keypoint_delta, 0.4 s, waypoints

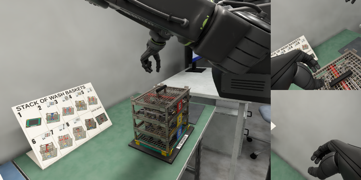R 93 71 998, -30 93 22, -75 -37 55, 15, tips 13 26 105, 20 53 105, 5 53 105, -8 34 56, -18 33 50. L 70 131 662, 22 96 17, 79 -8 -60, 23, tips 13 -22 104, 20 -57 106, 6 -57 105, -8 -34 55, -18 -33 50. Base. Camera 502, -2 31 95, 100 8 0

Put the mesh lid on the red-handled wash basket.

R500500500497498502503502497t499499500i501500499m500500500r500500500l500500500 L450482469496500501504500495t500500500i499501500r500500499l500500500 B501501500
